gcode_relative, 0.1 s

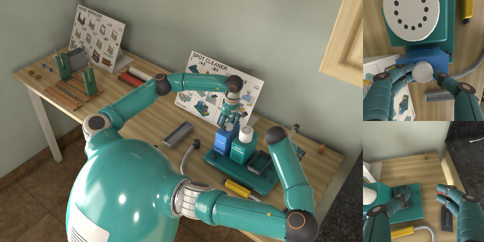R 491 -364 251, 64 -8 -77, -12 -99 0, 51, tips 0 -35 145, 12 34 146, -12 34 146. L 536 -67 161, 1 1 -100, -98 17 -1, 32, tips 0 24 144, 12 -25 146, -12 -24 146. Base. Camera -437 -585 1219, 56 45 -69, 63 -78 0

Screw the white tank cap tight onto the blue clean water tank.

T1 G91 G1 X0.0 Y0.0 Z0.0 A0.0 B0.0 C0.0 S51.9
T2 G91 G1 X0.8 Y-0.2 Z-0.3 A0.1 B0.2 C-11.8 S17.2
